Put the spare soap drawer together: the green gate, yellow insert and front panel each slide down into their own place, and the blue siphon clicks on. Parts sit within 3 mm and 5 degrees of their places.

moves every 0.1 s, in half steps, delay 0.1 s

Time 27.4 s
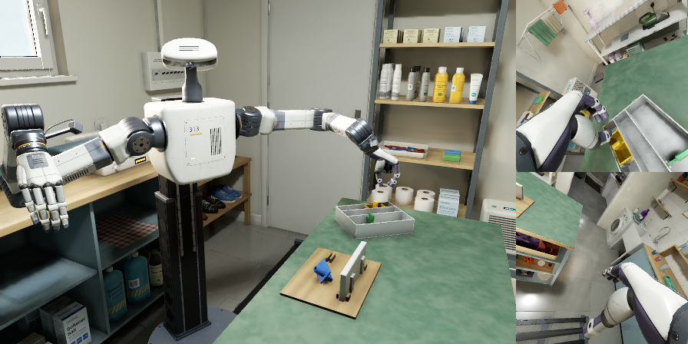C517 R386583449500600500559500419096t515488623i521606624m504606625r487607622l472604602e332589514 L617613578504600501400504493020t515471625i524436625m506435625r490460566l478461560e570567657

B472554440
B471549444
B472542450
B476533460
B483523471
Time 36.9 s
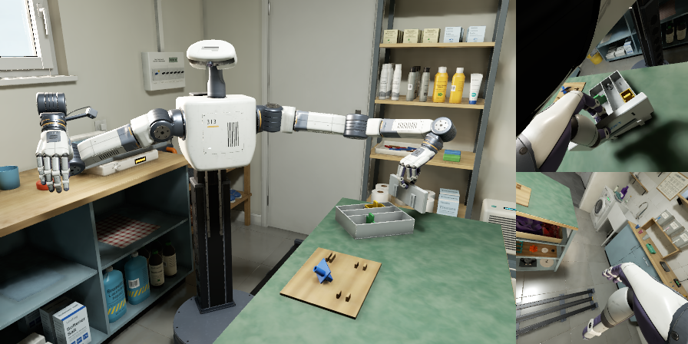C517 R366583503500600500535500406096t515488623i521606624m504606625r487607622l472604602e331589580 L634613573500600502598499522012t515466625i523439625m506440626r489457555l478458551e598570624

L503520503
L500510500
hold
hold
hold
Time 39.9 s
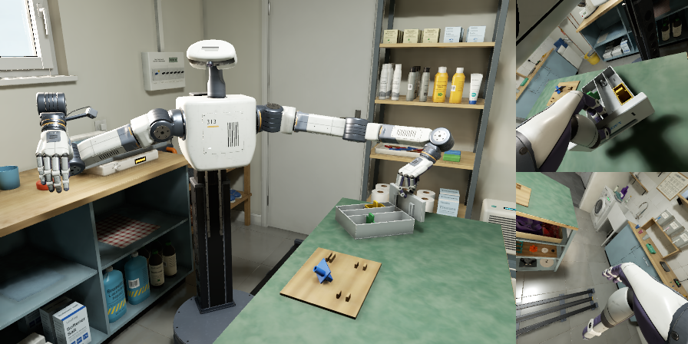C517 R366583503500600500535500406096t515488623i521606624m504606625r487607622l472604602e331589580 L634621574501600500598499520012t515466624i524439625m506440626r489457555l478458551e598573626

L500494500
hold
hold
hold
L504500501499502504500
L504502501498504508500
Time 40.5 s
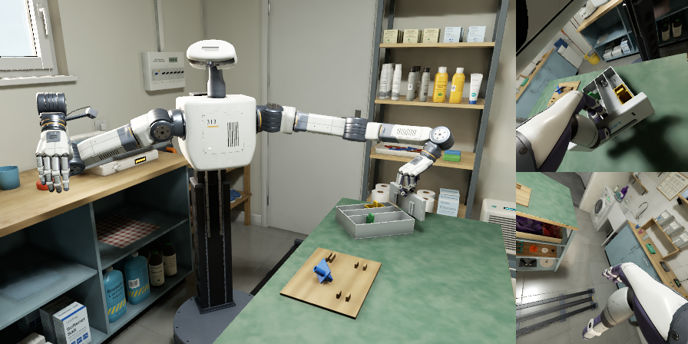C517 R366583503500600500535500406096t515488623i521606624m504606625r487607622l472604602e331589580 L634620574501600500598499520012t515466624i524439625m506440626r489457555l478458551e598573626

L502504501498504508500
L500504500
L500504500
L500504500
L498502499
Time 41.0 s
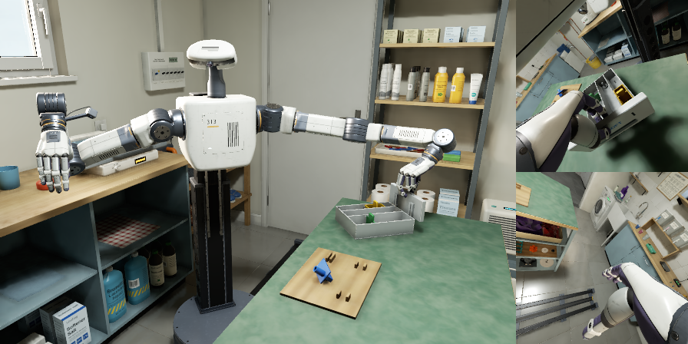C517 R366583502500600500535500406096t515488623i521606624m504606625r487607622l472604602e331589580 L635621574497600498598504518012t515466624i524439625m506440626r489457555l478458551e597573622

L498502499
L500502500
L499504502
L500506500
L500508500
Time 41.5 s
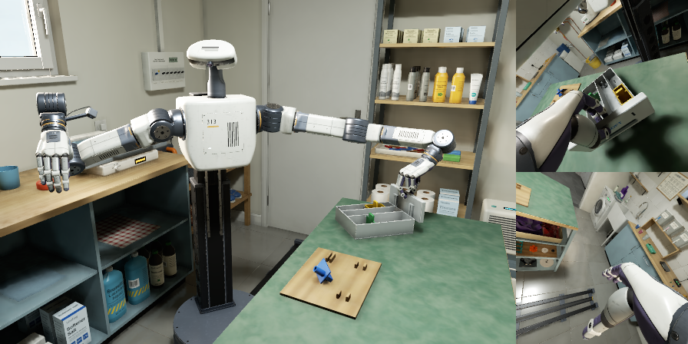C517 R366583503500600500535500406096t515488623i521606624m504606625r487607622l472604602e331589580 L634622574497600499598504518012t515466624i524439625m506440626r489457555l478458551e597573622

L500506500
hold
Lt500489497i499505498
hold
L500500500
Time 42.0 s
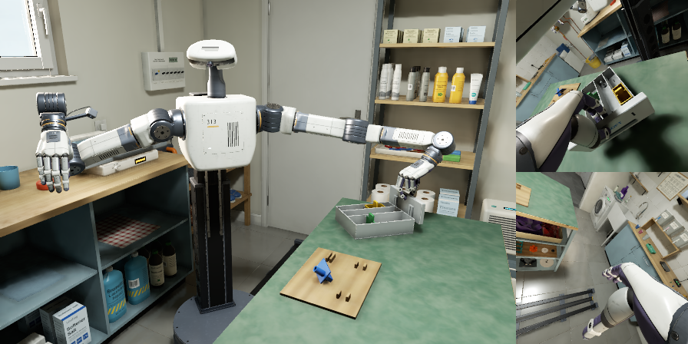C517 R366583503500600500535500406096t515488623i521606624m504606625r487607622l472604602e331589580 L634623574497600499598504518012t515466624i524440625m506440626r489457555l478458551e597574622

hold
L500502500
L500516500
L500532500
L498538499
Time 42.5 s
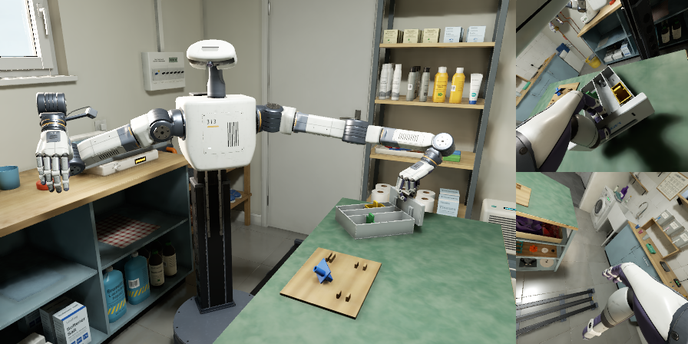C517 R365583503500600500535500406096t515488623i521606624m504606625r487607622l472604602e331589580 L635626574497600499598504518012t514466624i524440625m506440626r489457555l478458551e597574622

L498536499501500498500
L500526500
L500516500498498499500
hold
L499502502500500500500
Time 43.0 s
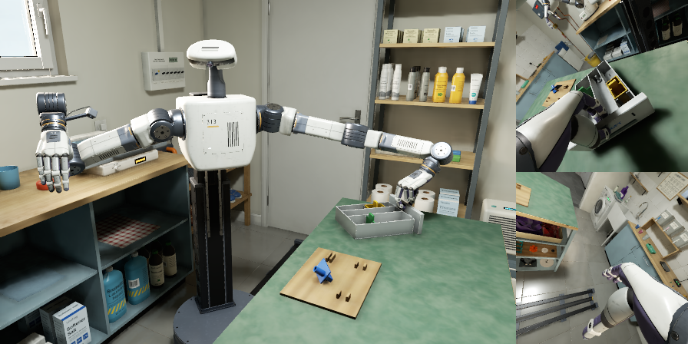C517 R365583503500600500535500406096t515488623i521606624m504606625r487607622l472604602e331589580 L634633574497600498598503519011t514467624i524440625m506440625r489457555l478458551e596578621

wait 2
Lt501491497i499503499m500504498
Lt500497500i500501500m500502500
Lt500501500i500499500m500499500
Lt500503500i500497500m500497500
Lt500504500i500496500m500496500
Lt500503500
Li500499500m500497500r500501502l500501501
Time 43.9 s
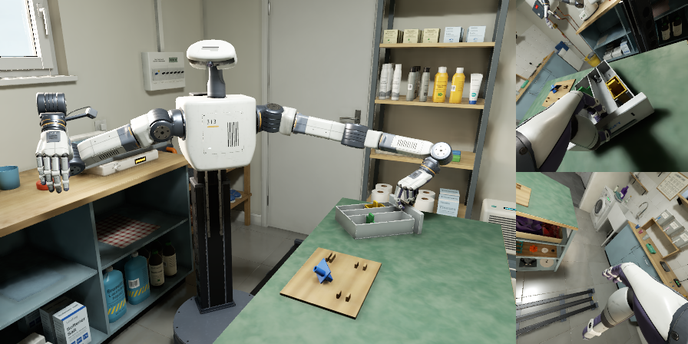C517 R366583503500600500535500406096t515488623i521606624m504606625r487607622l472604602e331589580 L634633574497600498598503519018t514470625i524437625m506437626r489457555l478458551e596578621

Lt501501500r500502506l501502505
L501496498t501503500i500497501m500496500r500501504l500501503
L501482498i500496501r501503504l501501505
L502468501r501502504l501501504
L501458503
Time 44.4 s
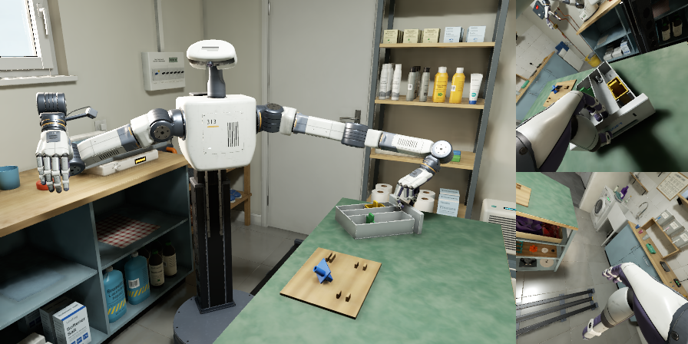C517 R366583502500600500535500406096t515488623i521606624m504606625r487607622l472604602e331589580 L634630574497600498598503519026t515474625i524433626m506432626r490460561l478460556e596577621

L499454502r500500502
L500458500r500500502l500500501
L502466501l500500501
L500480500
L500488500r499499501
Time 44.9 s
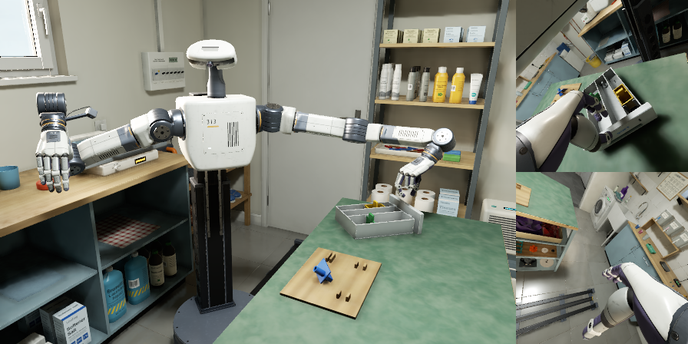C517 R365583503500600500535500406096t515488623i521606624m504606625r487607622l472604602e331589580 L635620574497600498598503519027t515474625i524432626m506432626r491461565l479461559e597573623

hold
L500498500
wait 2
Lt500502500i500498500m500501499
Lt500509501i499489502m500508494
Lt500522502i496476502m499519478
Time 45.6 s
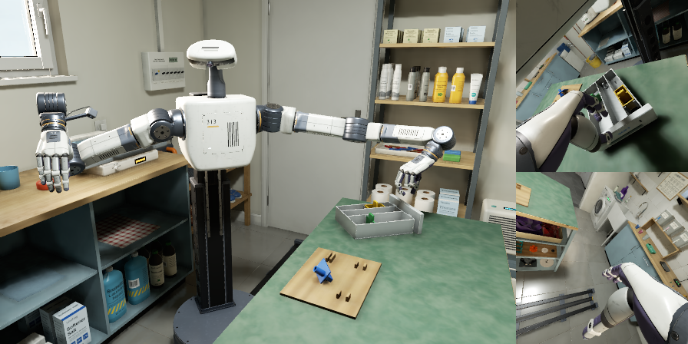C517 R366583503500600500535500406096t515488623i521606624m504606625r487607622l472604602e331589580 L635619575497600498598503519029t515475625i524431626m506433625r490460566l479461560e597573623

Lt500531499i495469498m500521463
Lt501528497i494475496m501513461
Li495486496
Lm500502490
Lm500501494
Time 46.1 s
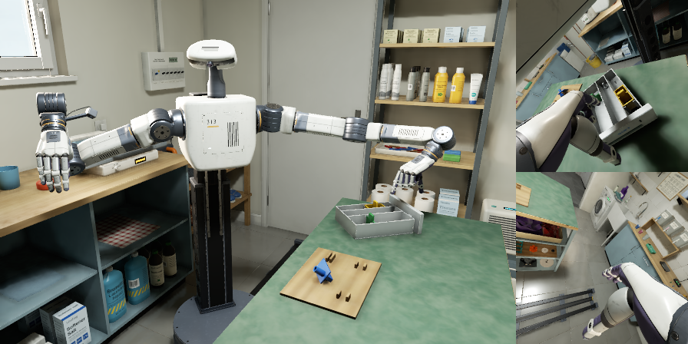C517 R366583503500600500535500406096t515488623i521606624m504606625r487607622l472604602e331589580 L635619575497600498598503519069t515510624i517395624m506455580r490460566l479461560e597573623

hold
hold
hold
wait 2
L483500480503492503500t500489501i500512502
L463500457505482506500t500484501i500518502e503504505
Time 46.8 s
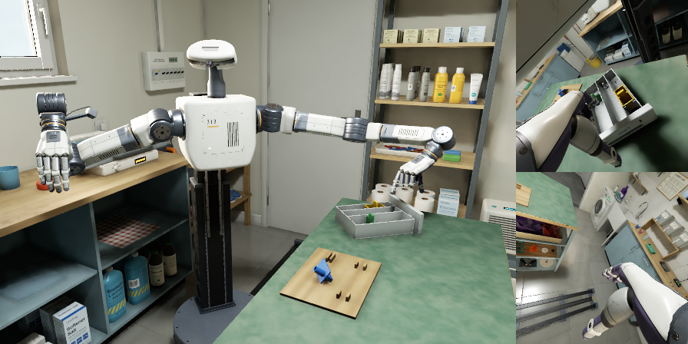C517 R366583503500600500535500406096t515488623i521606624m504606625r487607622l472604602e331589580 L635619575497600498598503519072t515512623i516394624m506456574r490460566l479461560e597573623

L446502439507474511500
L436502430508470513500t499489500i499511500
L430502422508468513500t499487500i499511500
L429502419508466513500t500486500i500511500
L431502420508464513500t500489500i500511500
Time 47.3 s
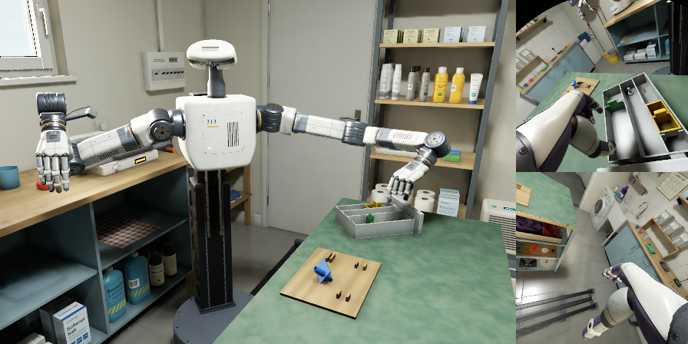C517 R366583503500600500535500406096t515488623i521606624m504606625r487607622l472604602e331589580 L618619556487599504589510544036t515489625i515419626m506456574r490460566l479461560e597576623

L428502421508464513500t500491500i500511500
L428502421508466513500t500492500i500506500e493514489
L430504422508466513500t501497499i501508498e494508486
L431502420508464513500t502477493i503527491m500500498r500500498l500500498
L429502419508464513500t501494499i501508499m500501500r501500500l501500500
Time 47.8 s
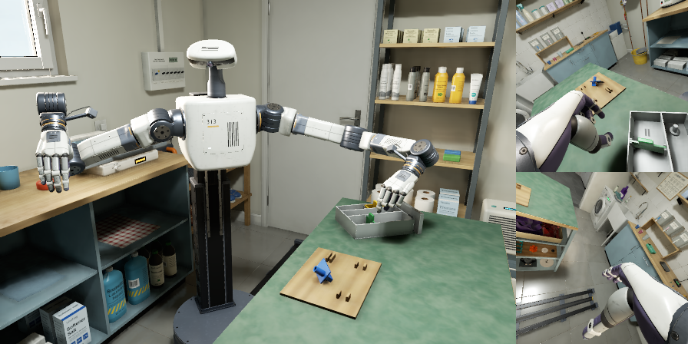C517 R366583503500600500535500406096t515488623i521606624m504606625r487607622l472604602e331589580 L598620535473596507569514571016t515476624i516433625m506456574r490460566l478461559e595580619

L430502422508466513500t502480494i503516494m500500498r500500498l501500498
L430504422508466513500t499511503i498484504m500500502r500500501l500500501
L430504422509464511500l500500501
L428504423509464511500e487508469
L429504424507466513500i499495501e485504466
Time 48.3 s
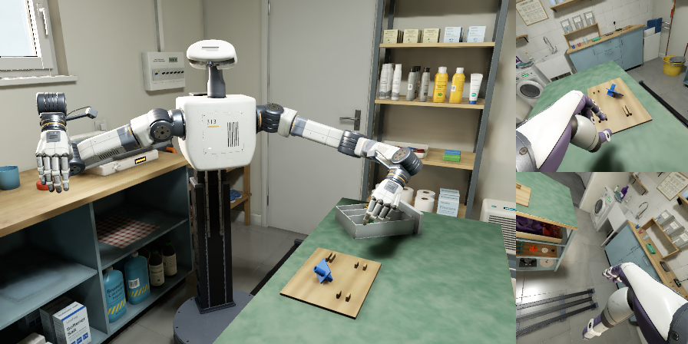C517 R366583503500600500535500406096t515488623i521606624m504606625r487607622l472604602e331589580 L579621513460592504541513590012t515472624i515434625m506456574r490460566l479461559e592584612

L428502421507466513500e481504459
L428502421508464513500e480500458
L430504422508464513500
L429506424508466513500
L430510428509468511500
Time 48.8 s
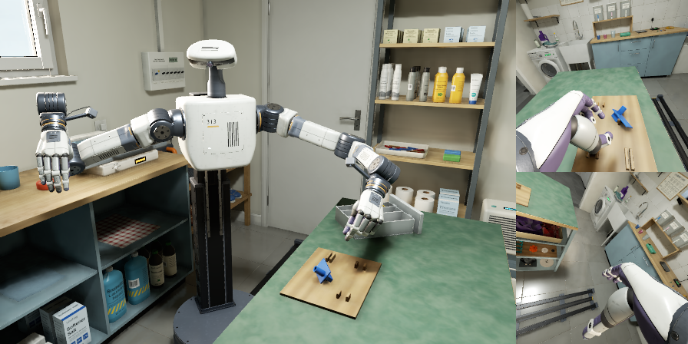C517 R366583503500600500535500406096t515488623i521606624m504606625r487607622l472604602e331589580 L559621492449586497509509599017t515475624i515431625m506456575r490460566l479461560e586584600

L438526443506474508500
L450544459505482506500
L465550479503490503500
L478544491
L490532499
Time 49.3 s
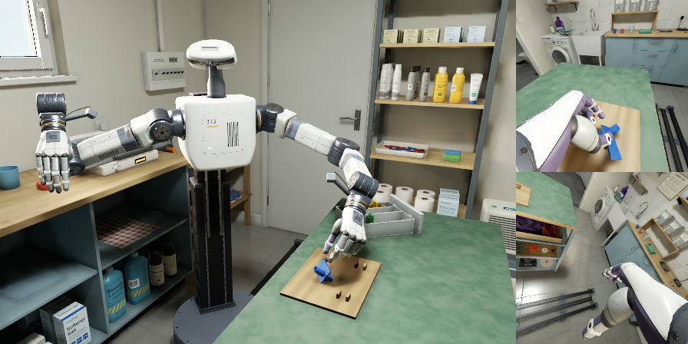C517 R365583502500600500535500406096t515488623i521606624m504606625r487607622l472604602e331589580 L545630480445583492491503600017t515475624i515431625m506456575r490460566l479461560e578587590

L494520500
hold
L498504499
hold
hold
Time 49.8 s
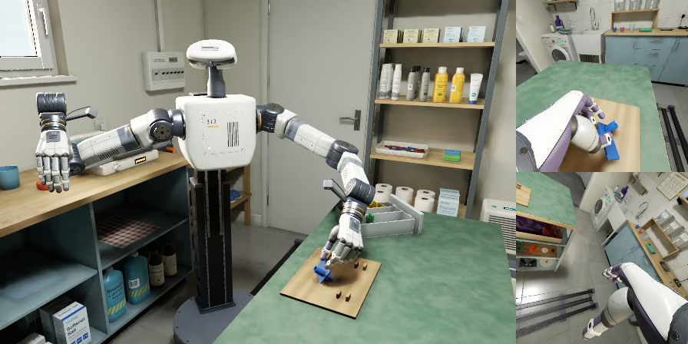C517 R365583503500600500535500406096t515488623i521606624m504606625r487607622l472604602e331589580 L544634480445583492491504600017t515475624i515431625m506456575r490460566l479461560e577590590

hold
L492510498500498500500
L485520493502498501500e492500491
L483526495
L487520496t500496500i500504500
L490516499
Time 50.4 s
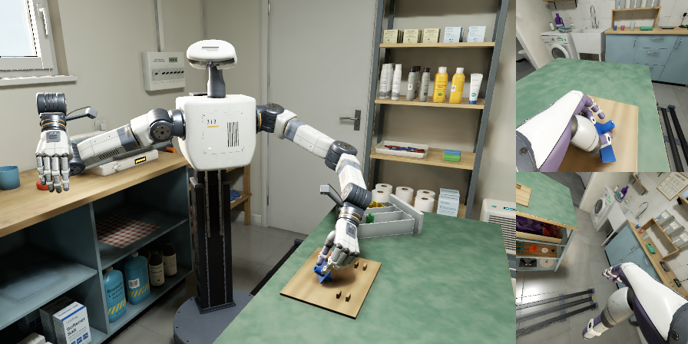C517 R365583502500600500535500406096t515488623i521606624m504606625r487607622l472604602e331589580 L541638479445583492490503600016t515475624i515431625m506456575r490460566l479461560e575590588

L494510500t500496500i500505500
Lt500496500i500505500
Li500505500
Lt500497500i501505500
Lt500497500i501505500
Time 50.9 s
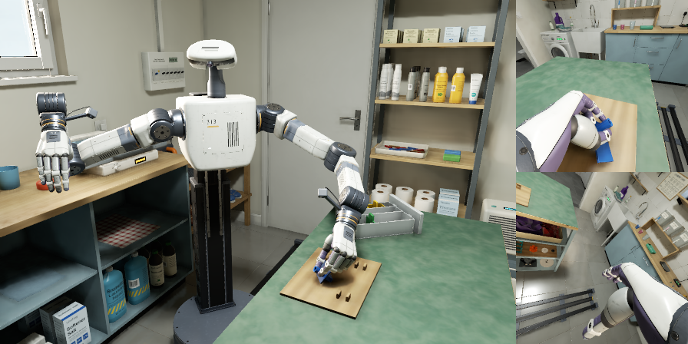C517 R366583503500600500535500406096t515488623i521606624m504606625r487607622l472604602e331589580 L540640479445583492490503599007t515469624i515438625m506456575r490460566l479461560e575592588

Lt499500500i500502500
Lt500496499i500505498m500500498r500500499l500500499
L500496500t500491497i501509496m500500497r500500497l500500497
L500474500t501490497m500500497l501500497
L502450501501500498500t501490497i501509497m500500497r500500497
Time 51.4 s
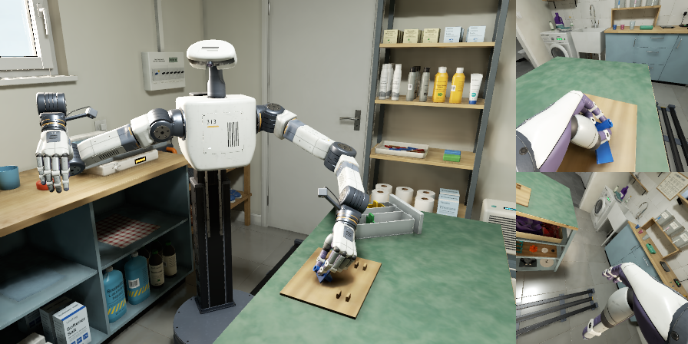C517 R366583503500600500535500406096t515488623i521606624m504606625r487607622l472604602e331589580 L540640479445583492490503599005t515469624i516441625m506456573r490460565l479461558e575591588

L515440513499500489500m500500497r500500497l501499498
L531446528500500479500m500500497l501500498
L546468540503500471500m500500497r500500497l500500498
L555488546502500465500m500500497l500500498
L558498549503500463500m500500497r500499497l500500498e536462540
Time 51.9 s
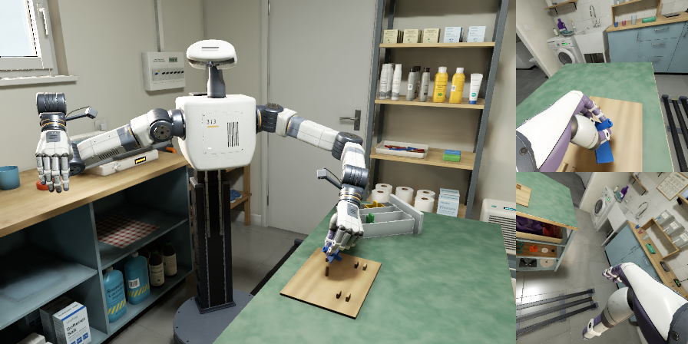C517 R365583503500600500535500406096t515488623i521606624m504606625r487607622l472604602e331589580 L548628486460591493491503600004t515468624i516441625m506456568r490460560l479460554e582582593

L558500549504502461500e532462539
L556500549502502461500m500500497r500499498l500499498
L556500549502502461500
L555502551503500463500
L556502549503500463500m500499498r499499499l500499499
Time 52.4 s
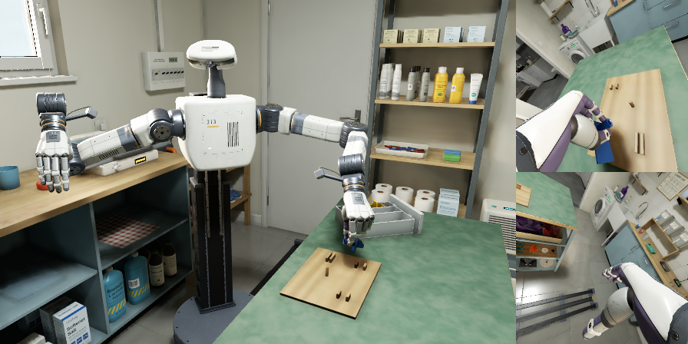C517 R365583503500600500535500406096t515488623i521606624m504606625r487607622l472604602e331590580 L565628499495600495493505600005t515468624i516441625m506456564r490459557l479459552e590574604

L558502549504502461500
L558500549502502461500
L556502549501500463500t502491498r500498499
L552506548502500465500e512492535
L546516541504500468500e509496530
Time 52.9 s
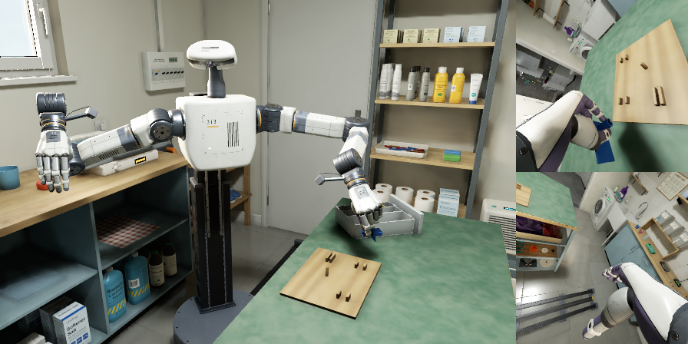C517 R365583503500600500535500406096t515488623i521606624m504606625r487607622l472604602e331590580 L582628512529596496495505600005t516468624i516441625m506455563r490457556l478458551e595572615

L538528533502500473500e506500521
L521546519503500484500e501514509
L510556507e497524501
L504560501501500498500e495524494
L500550500
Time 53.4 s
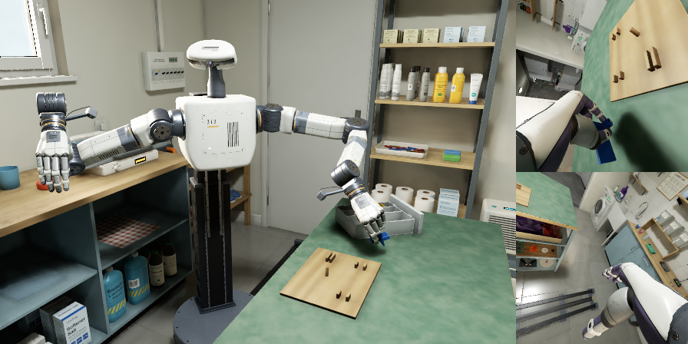C517 R365583503500600500535500406096t515488623i521606624m504606625r487607622l472604602e331589580 L589639519544590498496504600005t516468624i516441625m506455563r490457556l478458551e596574619

L500536500
L498520499
L500510500
hold
hold
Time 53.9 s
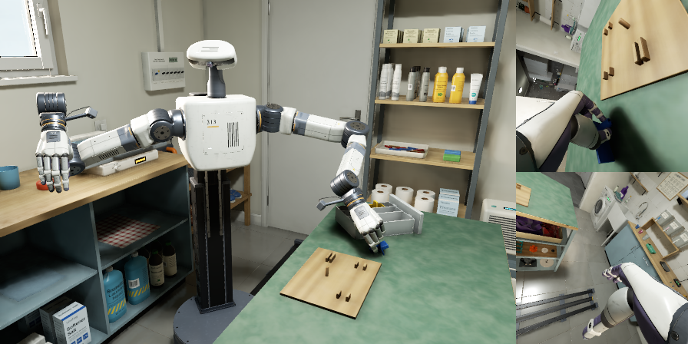C517 R365583503500600500535500406096t515488623i521606624m504606625r487607622l472604602e331589580 L589646519545589498496504600005t516468624i516441625m506455563r490457556l478458551e595577618

hold
Lt500495499i501505499
Lt500501500i500501500
Lt500502500i500498500
Lt500504500i499496500
hold
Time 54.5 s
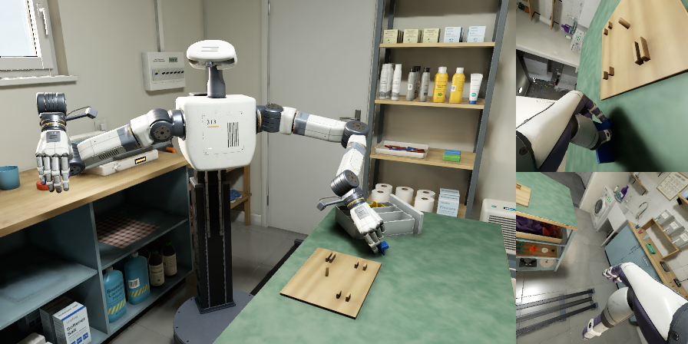C517 R366583503500600500535500406096t515488623i521606624m504606625r487607622l472604602e331590580 L589646519545589498496504600007t516470624i516440625m506455562r490457556l478458551e595577618

Lt500501500i500497500m500500502r500501501l500501501
Li500498500r500501502
Lt499500500m500501507r500502506l501502505
L494490500t499503500i500496500m500501508r500501504l501501504
L485472502r500501507
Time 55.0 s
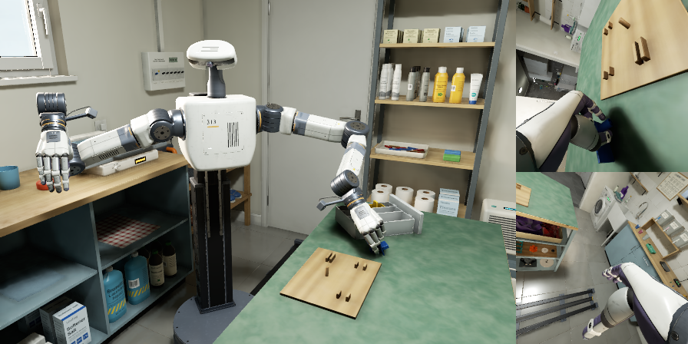C517 R366583503500600500535500406096t515488623i521606624m504606625r487607622l472604602e331590580 L589646519545589498496504600012t516472624i515435625m506455565r490458558l478460553e595577618

L479450502499500502500t500510500i500490500m500499503r500501505l500500502
L479430502t500509500m500500502r500501503
L489436501501500511500m500500502r500500502l500500502
L512460502501500525500m500501502
L529482501500500534500l500500502e509480530
